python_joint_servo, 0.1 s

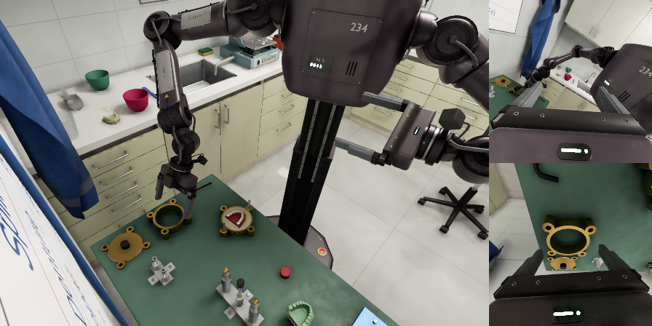R joints 28 76 -69 111 -31 -38 -65, 419 -353 952, 41 -10 -91, 24 97 0, 110. L joints 21 57 -13 122 -62 52 -104, 343 77 1339, -29 -95 -7, -87 23 44, 110. Torso joints 933. Camera 860 34 1631, -70 -25 -67, -37 93 4
right.servo_j([0.492, 1.327, -1.198, 1.934, -0.541, -0.670, -1.141])
right.gripper.move(0.110)
left.servo_j([0.367, 0.997, -0.227, 2.132, -1.085, 0.912, -1.822])
left.gripper.move(0.110)
torso.move(0.933)

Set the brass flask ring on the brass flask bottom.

right.servo_j([0.486, 1.323, -1.196, 1.924, -0.528, -0.685, -1.110])
